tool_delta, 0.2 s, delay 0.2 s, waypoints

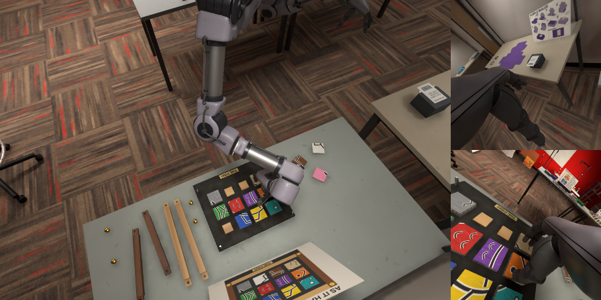R 105 959 364, 0 100 -1, -35 1 94, 61, tips 15 9 124, 24 84 125, 5 84 125, -11 41 62, -27 39 55. L 529 720 1016, 0 100 0, -98 0 21, 96, tips 15 12 123, 26 -105 124, 5 -106 125, -16 -106 122, -40 -102 103. Base. Camera 1031, -4 87 49, 100 5 0

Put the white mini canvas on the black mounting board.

R375537499500500510501t500499500i500501500m500501500r500499503l500499505 L500500501500500501500t500500500i500500500m500500500 B500500500
